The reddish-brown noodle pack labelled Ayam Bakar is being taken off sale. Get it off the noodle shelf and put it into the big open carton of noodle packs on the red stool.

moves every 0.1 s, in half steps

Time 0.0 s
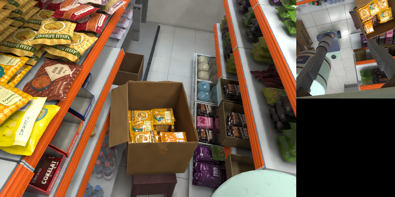C545 R494565374500600500517500599080e538466301

hold
R494506498498508503500
R482516495495522508500
R464530493489542514500
R447542490484558521500
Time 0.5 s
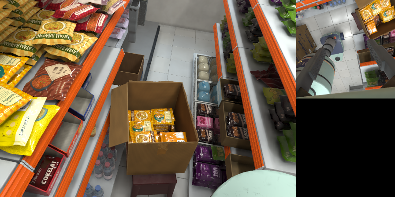C545 R492567374496600498526503597080e538467302

R436552489481570526500
R431556489479578529500
R430556490479580529500
R429556492479580529500
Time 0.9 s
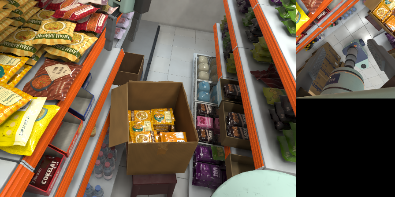C545 R481576372480598492560519577080e535469307

R428554494479580529500
R428554494480580530500
R429554495480580530500
R431554496480580530500
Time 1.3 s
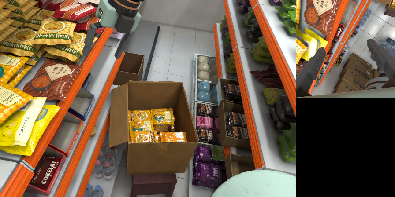C545 R470585371461592494583538542080e532472311

R436550499479576529500
R442546501481570526500
R452540500485560523500
R462530499488548518500
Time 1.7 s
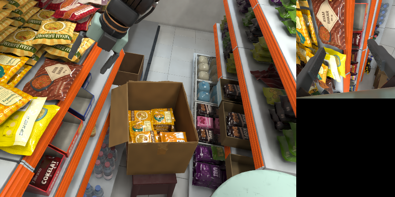C545 R460593371447585503585553502080e531475315

R475522498492534512500
hold
hold
hold
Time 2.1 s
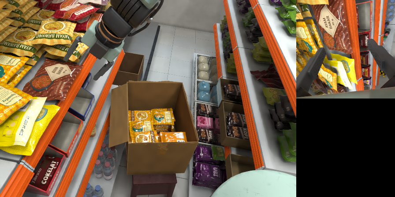C545 R456596371444582508581557488080e531476317

hold
R499502502
R490516505
R479532510
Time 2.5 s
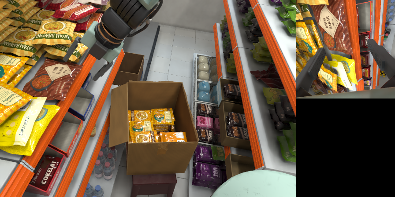C545 R456597372444582508581557488080e531477318

R469552515
R461566520
R459574519
R458574518
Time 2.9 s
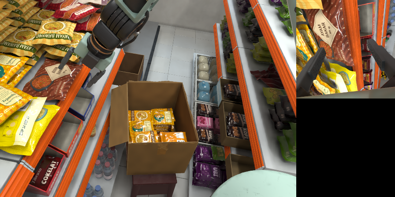C545 R450607375444582508581557488080e527484326

R462564514
R470550509
R481534504
R487522501
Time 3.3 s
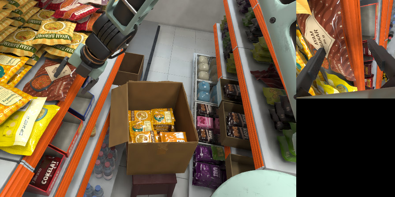C545 R445615376444582508581557488080e523491332

hold
hold
hold
R500500500500500500460
R500500500500500500460
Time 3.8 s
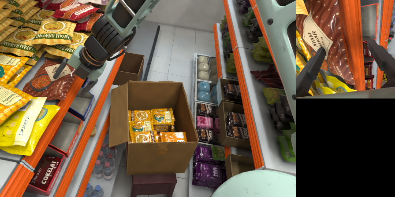C545 R444616376443582508581557488080e523493334

R500500500500500500460
hold
R502500501500500500460
R503500499500500500460
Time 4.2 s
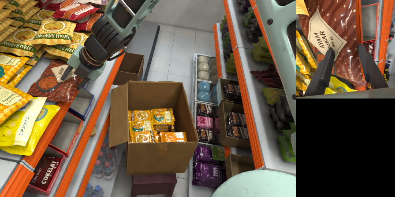C545 R444616376443582508581557488040e523493334

R503500499500500500490
R501500498500500500490
R500500500500500500490
R500500500500500500490
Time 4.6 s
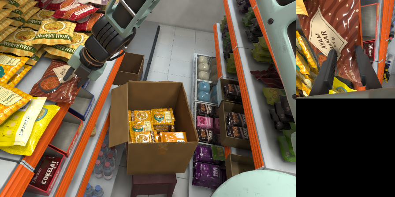C545 R444616376443582508581557488031e523493334

R500500500500500500490
R500500500500500500490
R502500501500500500490
R502498501500500500490
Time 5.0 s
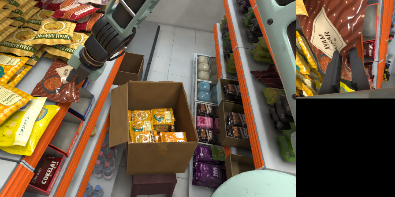C545 R444617376443582508581557488013e523493334

R503498499500500500493
R501498498500500500494
hold
hold
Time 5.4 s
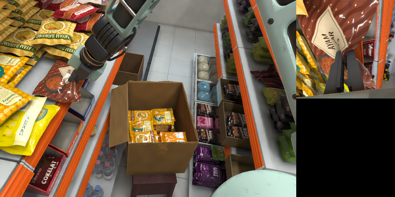C545 R444616376443582508581557488005e524493334

hold
hold
hold
hold
hold
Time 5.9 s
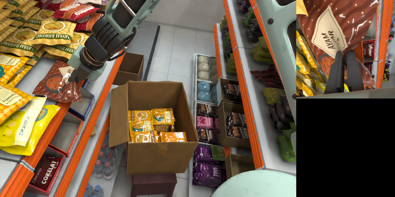C545 R444616376443582508581557488005e524493334

hold
hold
hold
hold
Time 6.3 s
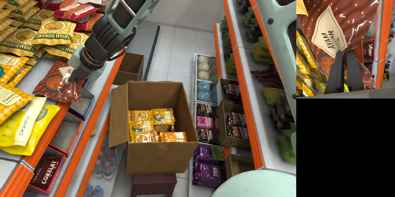C545 R444616376443582508581557488005e524493334

hold
hold
hold
hold
hold
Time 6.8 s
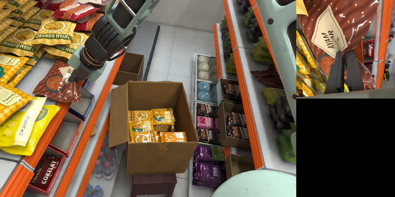C545 R444616376443582508581557488005e523493334

hold
hold
hold
hold
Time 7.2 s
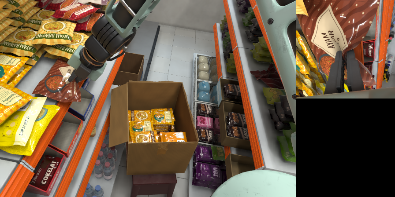C545 R444616376443582508581557488005e523493334

hold
hold
hold
hold
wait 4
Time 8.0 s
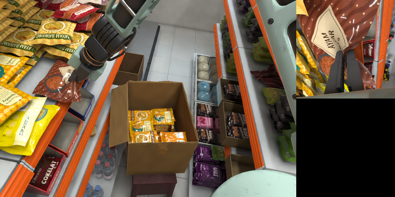C545 R444616376443582508581557488005e523493334

hold
hold
hold
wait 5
R516496498
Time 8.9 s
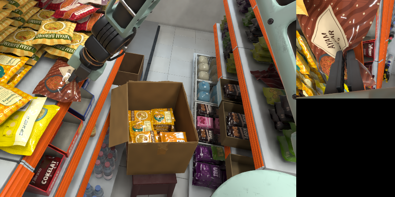C545 R444616376443582508581557488005e523493334

R534492496
R561486490
R585482486
R607482481
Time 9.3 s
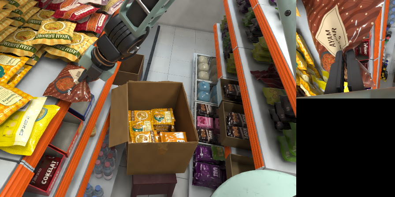C545 R454615375443582509581557488005e530490334

R623482480
R628484478
R624486478
R603492481
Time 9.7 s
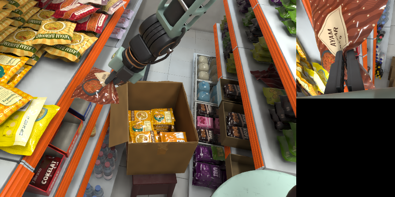C545 R474612371443582509581557488005e545484333

R578496486
R546498492
R522500495
hold
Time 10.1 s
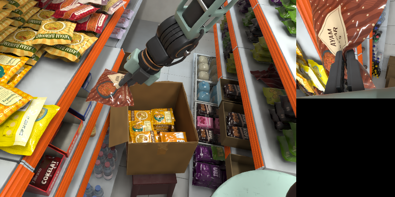C545 R482612370443582508581557488005e551482331

hold
hold
hold
hold
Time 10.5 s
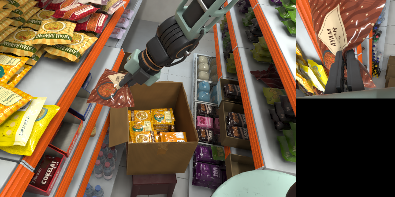C545 R482612370443582508581557488005e551482331

hold
hold
R510512518500498500500
R523528539500494500500
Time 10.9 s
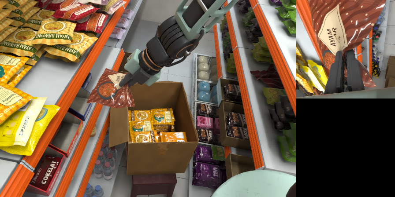C545 R482613371443582508581557489005e551482331

R540552567500490500500
R554568590500488500500
R565584606500486500500
R571594618500484500500
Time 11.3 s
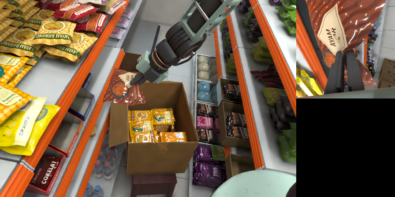C545 R490624385443582504582557494005e552491341

R574602622500482500500
R575606620500482500500
R573610619502482501500
R573614616502484501500
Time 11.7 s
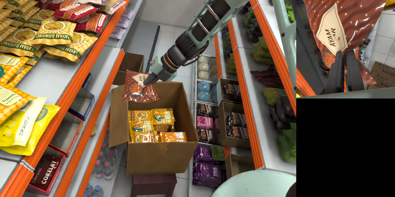C545 R502641405443582498582557502005e553510355

R570620612502484501500
R567622606500484500500
R557620589501484498500
R544612572501486498500
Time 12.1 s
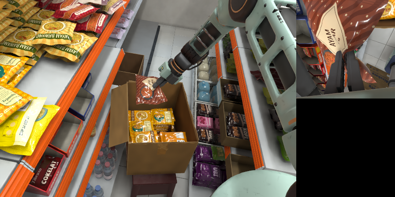C545 R513661421443582492581557510005e554536365

R529596547503490499500
R516574527502494501500
R508546513
hold
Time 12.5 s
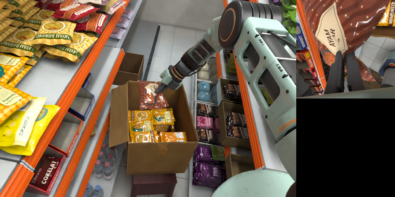C545 R516673426443582490581557513005e555554367

hold
hold
hold
R498500499
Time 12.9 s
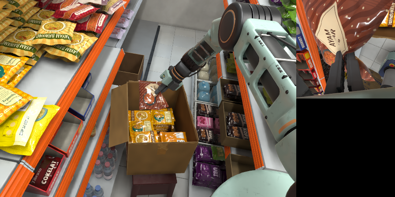C545 R516673426443582490581557513005e555555367

R500506500e497508501
R500516500e497518501
R500530500e498530499
R500542500e500544500
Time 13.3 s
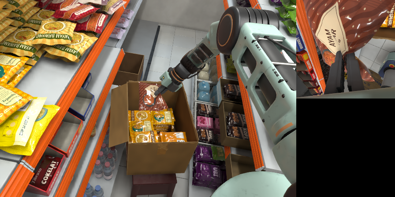C545 R516676426443582491581557513005e555557367

R500556500e503558499
R500566500e500568500
R500570500e500572500
R500568500e500570500
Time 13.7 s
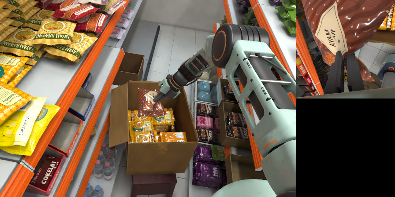C545 R515687426443582490581557513005e555567367

R500562500e500564500
R500562500e503562499
R501558498e500558500
R501556498e500558500
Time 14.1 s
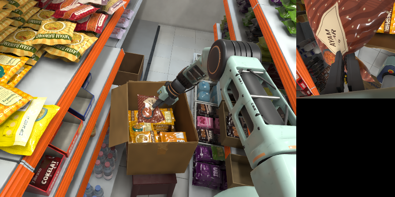C545 R515697426443582490581557513005e555578367

R500558500e500560500
R500558500e500560500
R500560500e500562500
R500560500e500562500
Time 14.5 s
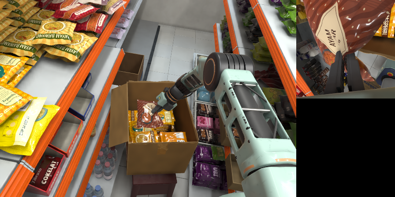C545 R515707426443582490581557513005e555587367

R500558500e500560500
R500558500e503560499
R500558500e503560499
R500556500e503558499
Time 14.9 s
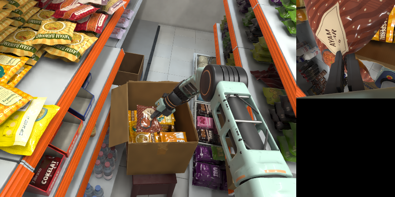C545 R515717426443582490581557513005e555597367

R501550498e500552500
R500538500e500540500
R500524500
hold
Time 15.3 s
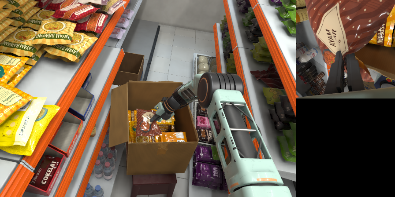C545 R515723426443582491581557513005e555604367

hold
R501502498
hold
hold
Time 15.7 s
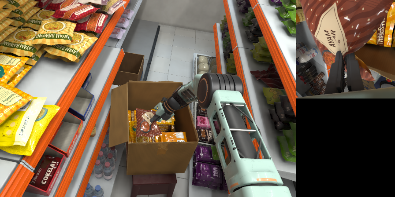C545 R515723426443582490581557513005e555605367

hold
R502518501
R503540502
R505568503
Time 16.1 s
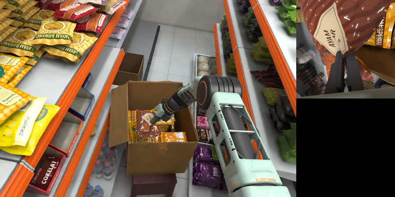C545 R516726426443582490581557513005e555607367

R509582504
R516590505
R522590507
R526582507
